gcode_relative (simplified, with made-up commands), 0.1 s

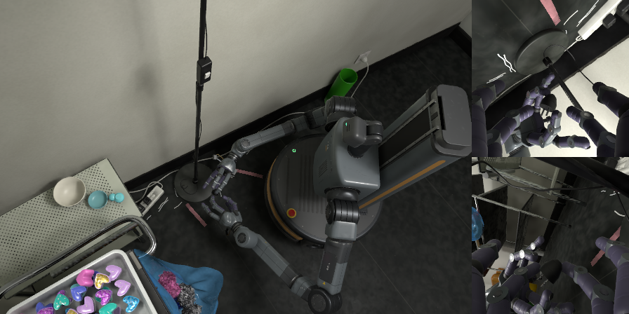R 581 70 190, 45 89 -9, 26 -22 -94, 150, tips 22 -87 176, 22 82 176, -22 26 177, -22 -26 177. L 548 132 180, 56 -71 -43, 78 28 56, 139, tips 22 77 177, 22 -82 176, -22 -37 176, -22 37 176. Camera 600 606 1992, -6 -37 -93, -99 -10 11

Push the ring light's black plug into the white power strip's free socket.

T1 G91 G1 X-7.5 Y1.7 Z-1.8 A-0.6 B1.5 C2.5 S149.9
T2 G91 G1 X-7.7 Y3.6 Z-0.3 A-1.6 B0.4 C-2.1 S145.7
T2 M100 (thumb) 0.0 2.6 -0.5
